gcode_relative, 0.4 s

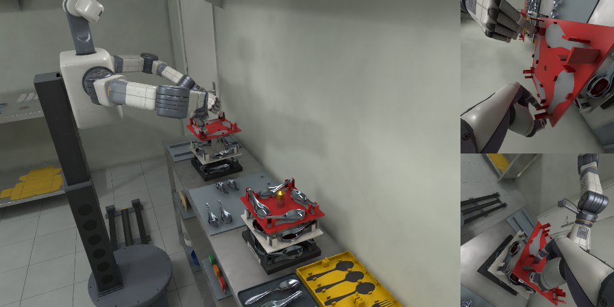R 456 -154 251, 32 2 -95, -2 100 1, 11, tips 15 29 124, 15 63 126, 7 45 63, -10 42 56, -22 42 51. L 599 -5 252, 69 3 -72, -2 100 2, 11, tips 16 -28 124, 15 -63 125, 7 -45 63, -10 -42 56, -22 -42 51. Base. Camera 8 -1467 847, 35 81 -46, 90 -42 -5

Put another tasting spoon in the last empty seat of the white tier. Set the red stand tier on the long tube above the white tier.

T1 G91 G1 X0.6 Y0.3 Z-10.0 A0.0 B0.0 C0.0 S0.0
T2 G91 G1 X0.6 Y0.4 Z-9.9 A0.0 B0.0 C0.0 S0.0
